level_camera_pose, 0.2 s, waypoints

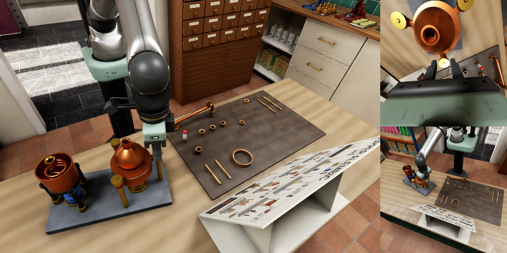R -70 428 355, 0 100 0, -13 0 99, 34. Base. Camera 588, 2 69 72, 100 -4 0
R483607339500600500487500599034 B500500500

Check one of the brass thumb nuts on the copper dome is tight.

R482599339500600500486500599034
